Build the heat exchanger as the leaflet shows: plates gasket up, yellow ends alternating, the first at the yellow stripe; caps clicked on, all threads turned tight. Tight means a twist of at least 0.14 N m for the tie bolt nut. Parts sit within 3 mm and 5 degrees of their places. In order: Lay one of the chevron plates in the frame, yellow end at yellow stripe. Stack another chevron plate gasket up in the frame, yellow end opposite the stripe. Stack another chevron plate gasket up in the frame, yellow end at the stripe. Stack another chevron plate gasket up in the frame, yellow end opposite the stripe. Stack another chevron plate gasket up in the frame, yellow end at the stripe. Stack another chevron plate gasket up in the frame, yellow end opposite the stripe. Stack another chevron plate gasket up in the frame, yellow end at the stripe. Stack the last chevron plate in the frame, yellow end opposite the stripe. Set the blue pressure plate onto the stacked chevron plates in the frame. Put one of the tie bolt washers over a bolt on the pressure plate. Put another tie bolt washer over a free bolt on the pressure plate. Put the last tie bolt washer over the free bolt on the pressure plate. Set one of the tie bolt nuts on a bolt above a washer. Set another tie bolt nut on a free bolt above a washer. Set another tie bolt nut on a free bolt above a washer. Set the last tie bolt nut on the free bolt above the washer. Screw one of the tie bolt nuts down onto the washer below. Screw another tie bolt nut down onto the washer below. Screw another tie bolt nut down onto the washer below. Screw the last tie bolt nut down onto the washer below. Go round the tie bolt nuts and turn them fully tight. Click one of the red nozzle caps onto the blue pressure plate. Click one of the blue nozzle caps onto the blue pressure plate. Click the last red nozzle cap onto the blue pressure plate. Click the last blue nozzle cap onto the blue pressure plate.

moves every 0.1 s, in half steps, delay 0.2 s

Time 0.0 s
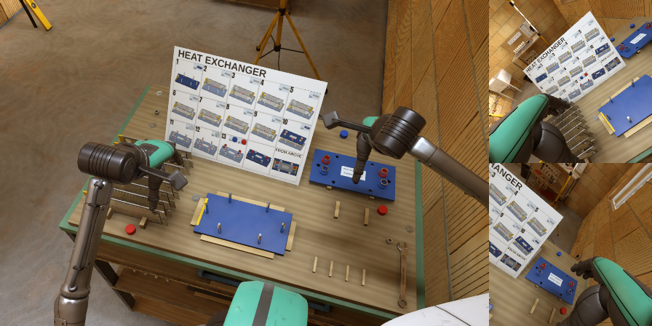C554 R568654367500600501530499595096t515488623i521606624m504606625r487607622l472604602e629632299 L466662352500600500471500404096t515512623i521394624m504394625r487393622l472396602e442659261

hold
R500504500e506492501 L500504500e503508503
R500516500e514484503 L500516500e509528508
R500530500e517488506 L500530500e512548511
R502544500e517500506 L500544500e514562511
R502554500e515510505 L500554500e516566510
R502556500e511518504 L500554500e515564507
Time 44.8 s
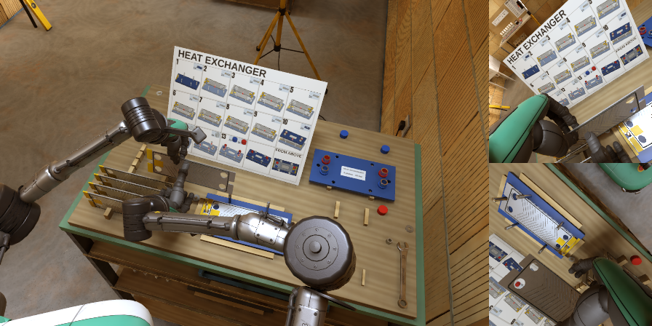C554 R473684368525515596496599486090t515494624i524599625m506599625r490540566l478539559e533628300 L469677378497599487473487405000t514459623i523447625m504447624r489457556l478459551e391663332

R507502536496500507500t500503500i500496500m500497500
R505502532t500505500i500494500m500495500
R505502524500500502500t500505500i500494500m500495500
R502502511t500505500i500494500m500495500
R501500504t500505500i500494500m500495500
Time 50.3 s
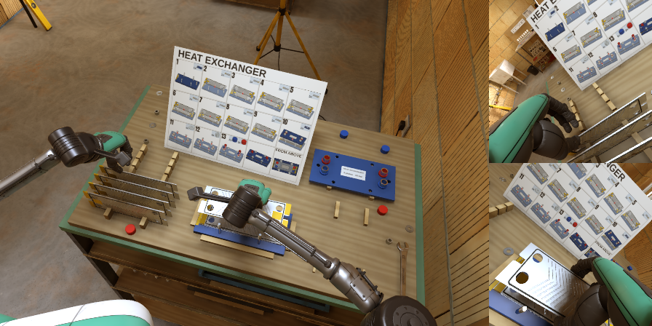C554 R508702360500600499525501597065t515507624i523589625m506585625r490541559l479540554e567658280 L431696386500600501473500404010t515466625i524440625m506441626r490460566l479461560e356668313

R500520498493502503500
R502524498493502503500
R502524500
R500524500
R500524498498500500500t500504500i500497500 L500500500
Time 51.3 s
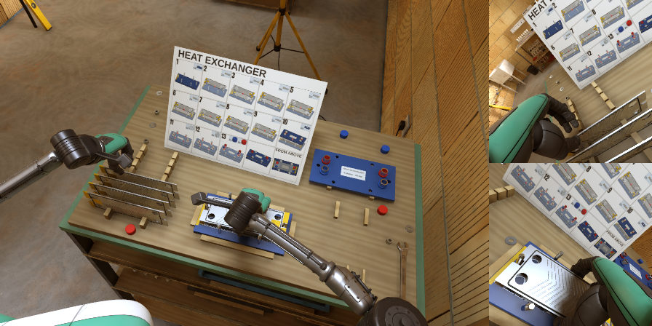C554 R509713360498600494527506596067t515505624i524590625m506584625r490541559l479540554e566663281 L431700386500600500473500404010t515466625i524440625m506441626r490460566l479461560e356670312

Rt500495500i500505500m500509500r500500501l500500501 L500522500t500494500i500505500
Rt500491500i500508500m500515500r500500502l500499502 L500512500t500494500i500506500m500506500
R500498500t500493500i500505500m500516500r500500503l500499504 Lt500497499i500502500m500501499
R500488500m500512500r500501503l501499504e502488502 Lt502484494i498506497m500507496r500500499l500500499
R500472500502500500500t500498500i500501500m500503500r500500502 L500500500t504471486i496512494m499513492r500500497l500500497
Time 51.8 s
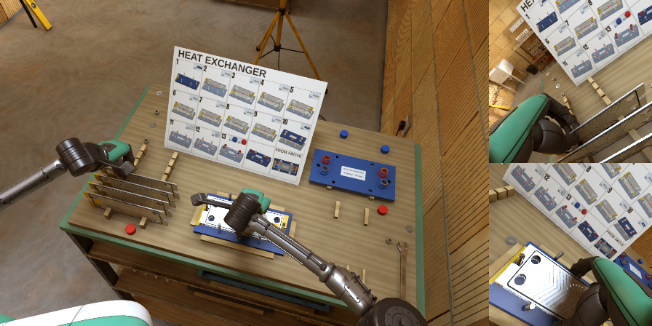C554 R509713360498600494527506596086t515497624i524598625m506599625r490541561l478539556e566663281 L432705386500600501473501404000t515461625i524446626m506446626r490460566l479461560e356671312

R495448495509500498500m500498500r500500502 L500496500t505463479i496517491m499518489l501500497
R486426487520500494500l500500501 L500488500t505465480r500500497
R470416477539498488500m500497500r500500502l500500501 L500468500i496518491r500500497l501499498
R455422470559498484500r500499501 L500448498i495517492l501500498
R437436478572498481500r500499501e484500517 L505424497498502500500r500500497l500500498
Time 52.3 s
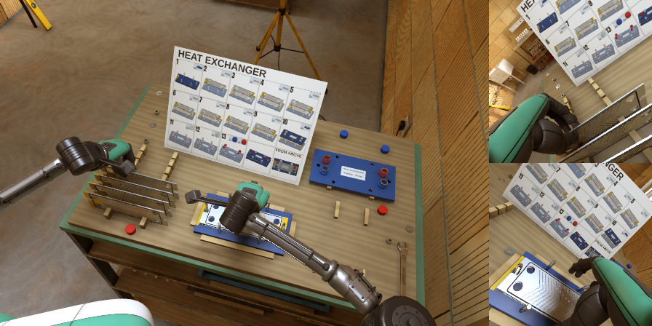C554 R506698358503600509527490596090t515495624i524599625m506600625r490541565l479539559e568658280 L432702386500600500473500404000t515458624i526447625m505446625r490460562l479460556e357671312

R419452495578498480500r500499501e458508544 L513410499494500501500r500499497l500500498
R401468522580498480500e424522568 L535418499487500501500i501520490l500500498
R391482542580498480500e397528578 L558442498479500504500
R398490548571500482500e391524571 L583466495472500506500t503467482i501522490m500515492r500499498l500499498
R414492541558500486500e401520552 L597486494465500509500
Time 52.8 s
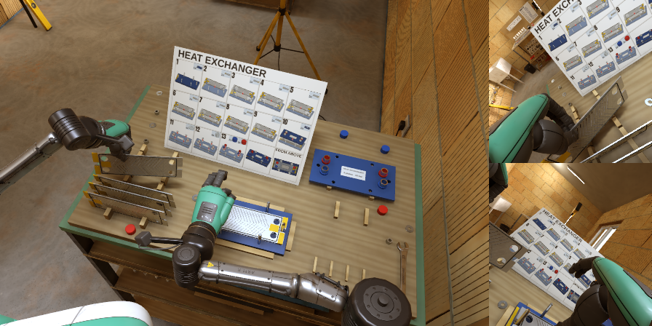C554 R488686360517575564519433572089t515495624i524599625m506599625r490540566l479539559e560660288 L436684385499600494473494404000t516457624i519444625m504448624r490459559l479460553e362667318

R450494522535498491500 L606492492463500509500t501467481i497521490
R482498506515498497500 L606494490465500509500t500466481i495518491m497517490r500499499l500499499
L598496490468500507500
L584496491472500506500i494516492r500499499
L548498496485500503500i492513494m497518489
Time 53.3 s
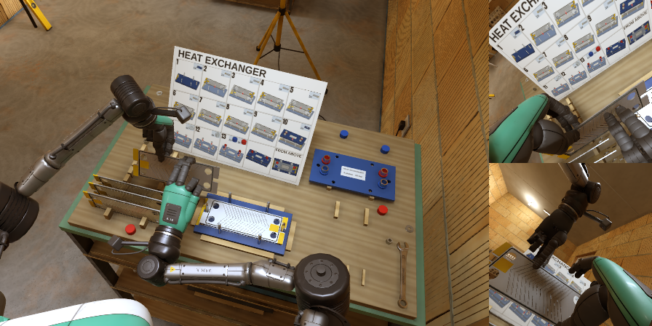C554 R473683368523546586512411544089t515495624i524599625m506599625r490540566l479539559e541664299 L462681382490593464474463411000t517459624i527448625m508447626r490458557l478459551e391661333

L515500499496500501500
hold
L498498500t503465481i494516492
hold
R503502505496500501500 Li496518491
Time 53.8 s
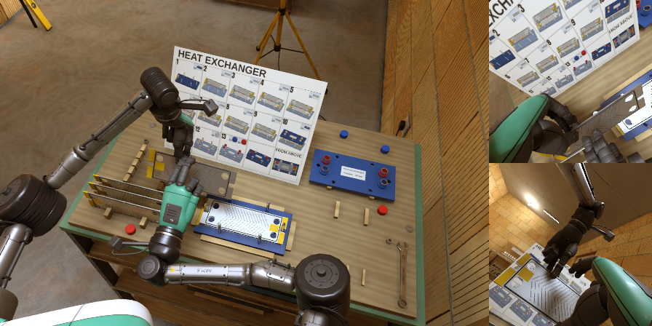C554 R473684368522546586512411544089t515495624i524599625m506599625r490540566l479539559e541664299 L470680381488588455475453415000t515458624i524446625m505447625r490458556l478458551e406657335

R505508513493502505500 Lt503466481i499521490m500516490
R507512524491502506500
R506516530491502506500t500503500i500495500m500497500 Li495517491
R506514528493502503500t500506500i500493500m500494500 L498498500
R504512519i500493500 Lt502466481i498520490
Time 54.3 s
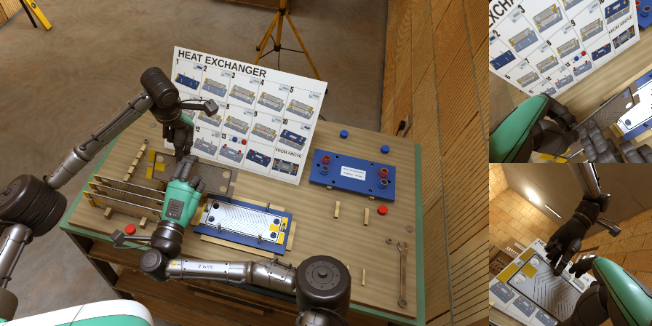C554 R475686373522552583516415550087t515495624i524598625m506598625r490540566l479539559e541665299 L470680381488589455475454415000t515458624i521445625m505448625r490458556l478458551e406658335

R502506509t500505500i500493500m500494500 Li501522489m500514492
R502502502t500505500i500493500m500495500
R500500500t500505500i500498500m500495500 Lt499466481i498521490
Rt500501500m500495500 Li496518492
Rt500504501i500496501m500499501
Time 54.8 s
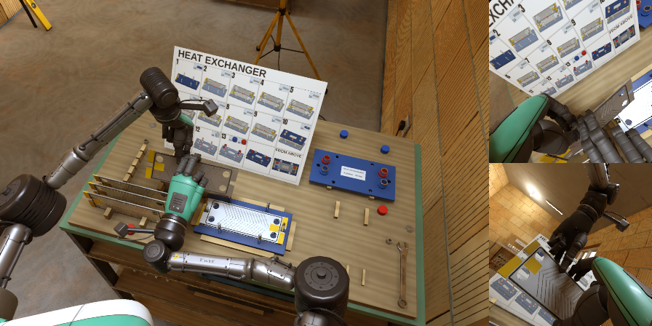C554 R475688376522553582516415550073t515502624i524590625m506590625r490540566l479539559e541666299 L470680381488589455476453415000t517458624i524445625m506448625r490458556l478458551e405658335

Rt500506501i500494501m500498500r500500497l500500498 Li498521490
hold
Rr500500497l501500497 Lt498467481
Rt501503500i500495500m500499500r500500497 Li496520491m499514492
Rr500500497l501501498
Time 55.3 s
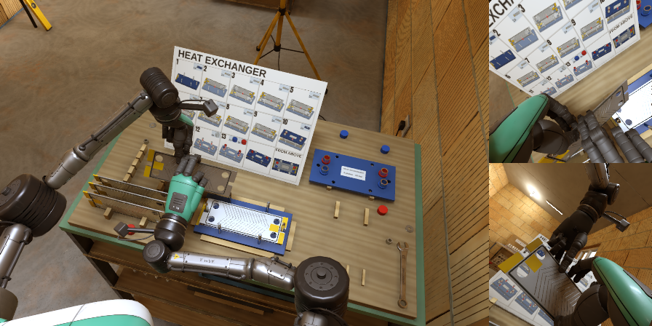C554 R475688376522553582516415551065t515508625i524588625m506587625r490540564l479539558e541666299 L470681381488589455476454415000t517458624i523445625m506449624r490458556l478458551e405658335

Rm500499500l500501498 Lt497465481i495517492
Rt500503499i500495500m500498500r500501498 Lt498464480i494513494
Rm500498500l500501498
Rt500503500i499494500m500497500 Lt501464480i498516492
Rt500503500m500497500
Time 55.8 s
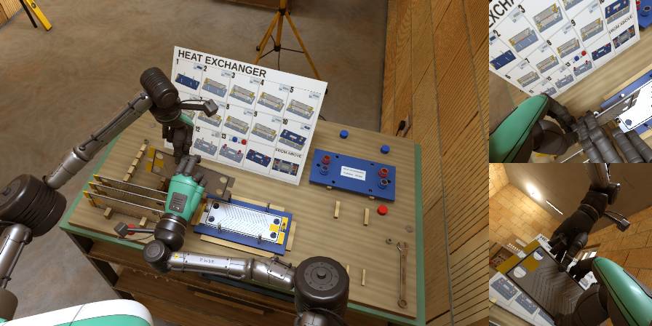C554 R475688376522553582516415551060t515511625i524586625m506586625r490541560l479540555e541666299 L470680381488589455475454415000t514460624i522447625m507448625r490458556l478458551e405658335

Rt500498500i499499500m500502500r500500501l500500501
R500500498t500489501i500508501m500510501r500500504l501499504
Rt500483500i500513500m500515500r500499504l500499504
R500498498t500485500i500512500m500512500l500500503
Rt500491499r500500502l500500502
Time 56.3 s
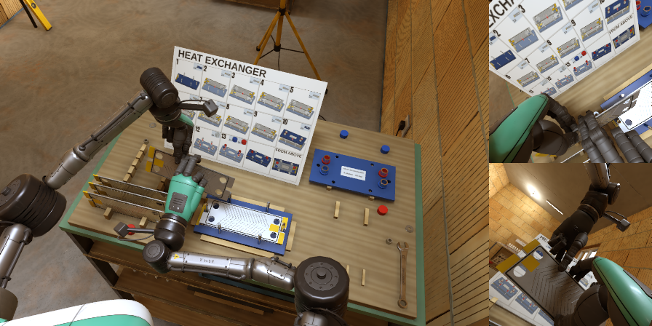C554 R475688375522553582516415551076t515502625i524593626m506593626r491540563l479540557e541666299 L470680381488589455475454415000t513460624i521448625m507448625r490458556l478458551e405658335

Rt500498500r500500502
hold
R498498498t500501500r500500502l500499501
R498494491
R497490487e502492502
R497488483e502490502
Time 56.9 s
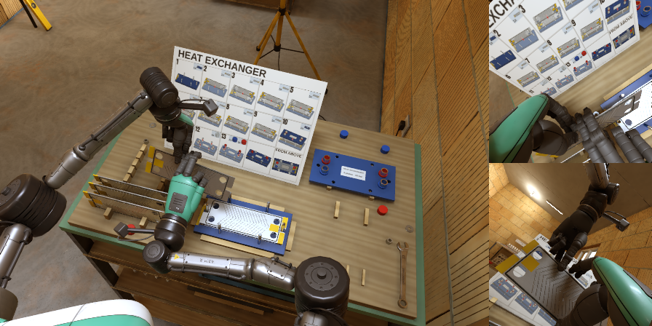C554 R475688375522553582516415551090t515495625i524599626m506599626r491540566l479540559e541666299 L470680381488589455475454415000t513460624i521448625m507448625r490458556l478458551e405658335

R496488481
hold
R499496496
hold
hold
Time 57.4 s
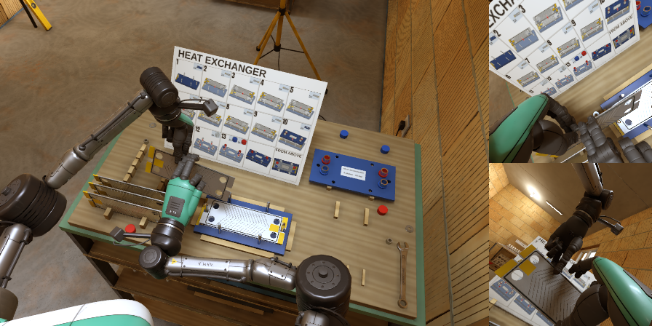C554 R474685372522553582516415551089t515495625i524599626m506599626r491540566l479539559e541664299 L470680381488589455475454415000t513460624i521448625m507448625r490458556l478458551e405658335

R498502502505502503500
R497506503511502506500
R495512505518504510500
R496514511522506511500
R497514516519504508500e480536496
R502514519511502504500t500502500i500498500m500498500e489534494
